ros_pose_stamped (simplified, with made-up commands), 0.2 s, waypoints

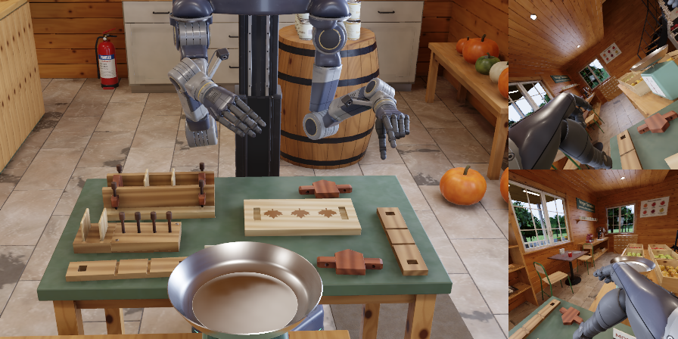R 572 -29 323, 15 75 -65, 93 11 34, 96, tips 15 -12 123, 21 106 124, 4 106 125, -13 107 122, -28 104 102. L 490 323 218, 66 -1 -75, -75 -2 -66, 62, tips 15 6 124, 15 -99 125, 6 -43 75, -10 -40 66, -22 -39 60. Base. Camera 2015 -79 895, -90 3 -43, 3 100 0
right_pose: {position: {x: 0.5722, y: -0.0294, z: 0.3231}, orientation: {x: -0.550, y: -0.721, z: -0.377, w: 0.187}}
right_gripper: {position: 0.0960}
right_thumb: {thumb_x: 0.0149, thumb_y: -0.0120, thumb_z: 0.1231}
right_index: {index_x: 0.0211, index_y: 0.1056, index_z: 0.1242}
right_middle: {middle_x: 0.0039, middle_y: 0.1063, middle_z: 0.1253}
right_ring: {ring_x: -0.0126, ring_y: 0.1067, ring_z: 0.1216}
right_little: {little_x: -0.0281, little_y: 0.1044, little_z: 0.1022}
left_pose: {position: {x: 0.4895, y: 0.3229, z: 0.2177}, orientation: {x: -0.668, y: 0.656, z: -0.255, w: 0.242}}
left_gripper: {position: 0.0622}
left_thumb: {thumb_x: 0.0152, thumb_y: 0.0060, thumb_z: 0.1244}
left_index: {index_x: 0.0154, index_y: -0.0991, index_z: 0.1252}
left_middle: {middle_x: 0.0064, middle_y: -0.0433, middle_z: 0.0748}
left_ring: {ring_x: -0.0097, ring_y: -0.0399, ring_z: 0.0664}
left_little: {little_x: -0.0216, little_y: -0.0392, little_z: 0.0597}
base: {forward: 0.0000, left: 0.0000, turn_left: 0.000}

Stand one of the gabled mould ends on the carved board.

right_pose: {position: {x: 0.5722, y: -0.0292, z: 0.3231}, orientation: {x: -0.549, y: -0.721, z: -0.378, w: 0.187}}
left_pose: {position: {x: 0.5153, y: 0.3049, z: 0.1961}, orientation: {x: -0.612, y: 0.707, z: -0.237, w: 0.265}}
left_gripper: {position: 0.0623}
left_thumb: {thumb_x: 0.0152, thumb_y: 0.0059, thumb_z: 0.1244}
left_index: {index_x: 0.0153, index_y: -0.0991, index_z: 0.1252}
left_middle: {middle_x: 0.0064, middle_y: -0.0433, middle_z: 0.0747}
left_ring: {ring_x: -0.0097, ring_y: -0.0396, ring_z: 0.0671}
left_little: {little_x: -0.0214, little_y: -0.0392, little_z: 0.0596}
base: {forward: -0.0003, left: -0.0002, turn_left: 0.000}
